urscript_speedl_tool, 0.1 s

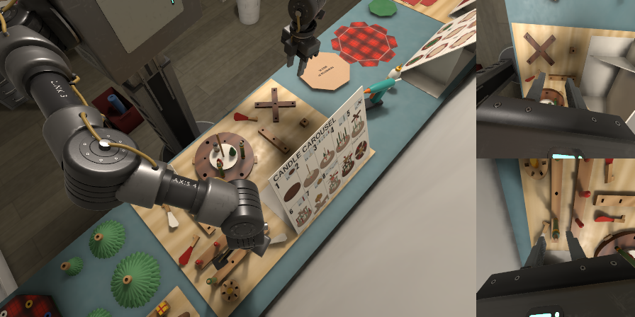R -23 714 73, 0 100 0, -85 0 52, 40. L 141 596 586, 0 100 0, 57 0 -82, 40. Base. Camera 877, -7 91 41, 100 7 0

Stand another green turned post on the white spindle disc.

speedl(in_tool([0.000, -0.007, 0.101, 0.00, 0.00, 0.00]), a=5) # right
rq_move(162) # right
speedl(in_tool([0.000, 0.000, 0.000, 0.00, 0.00, 0.00]), a=5) # left
rq_move(163) # left
set_base([0.000, 0.000, 0.00])
